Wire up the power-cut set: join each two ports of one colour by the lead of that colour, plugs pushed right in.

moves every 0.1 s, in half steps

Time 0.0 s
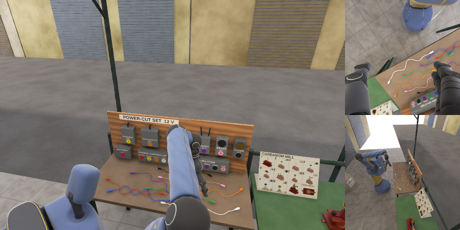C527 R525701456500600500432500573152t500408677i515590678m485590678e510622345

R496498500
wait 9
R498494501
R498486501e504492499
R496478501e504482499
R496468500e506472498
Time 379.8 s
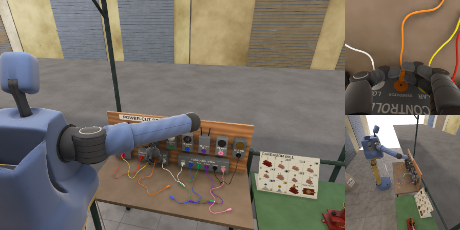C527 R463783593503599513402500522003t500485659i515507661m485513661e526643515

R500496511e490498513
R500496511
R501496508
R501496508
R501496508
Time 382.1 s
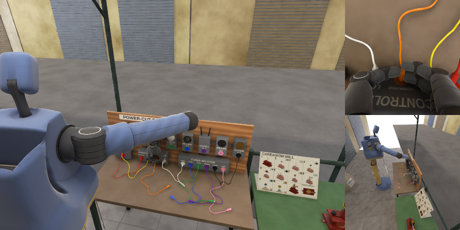C527 R464783598503599512402501522002t500485659i515506661m485514661e523643518

R497498499500500500500
R499496498
hold
hold
hold
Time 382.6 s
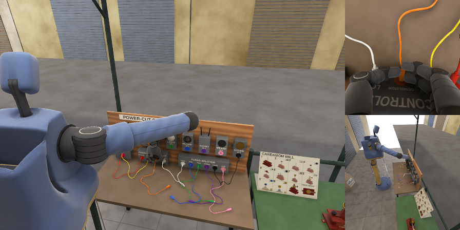C527 R464783598503599512402501521002t500485659i515506661m485513661e523643518

hold
R497496499
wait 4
Rt500514491i500490492m500488493
Rt500505495i500501496m500496496
Rt500496499i500511499m500505499
Rt500493500i500511499m500507500
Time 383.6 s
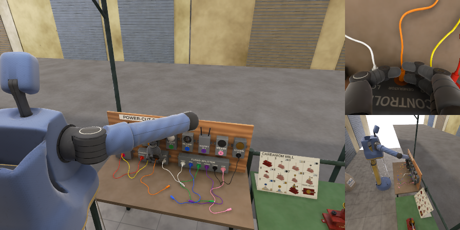C527 R464783598503599512402501522005t500485658i515510660m485514660e523643518

Rt500492500i500513500m500508500
Rt500495500i500508500m500504500
Ri500504500
Rt500501500
Rt500501500
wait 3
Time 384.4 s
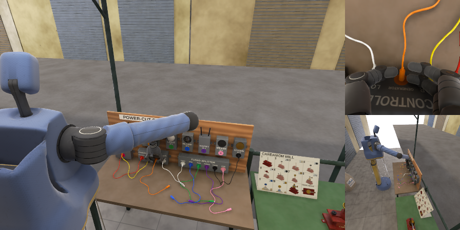C527 R464783598503599512402501522020t500478658i515521660m485521660e523643518

R498484494
R497466488500502500500
R502456473500508500500
R509458453502514499500t500499500
R521472429502524499500
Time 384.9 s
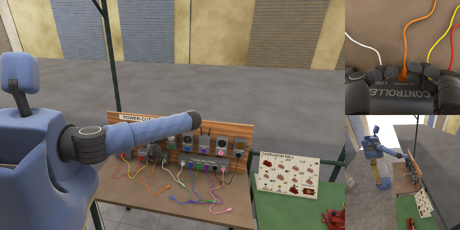C527 R465776593504599512404501527020t500478658i515521660m485521660e528639513

R534486407500536500500t500498500i500501500m500501500e546494437
R540496396500542500500e547496429
R539500394500542500500e547502423
R538502395500542500500t500499500i500502500m500502500e544504422
R538504396500544500500i500501500m500501500e541500424
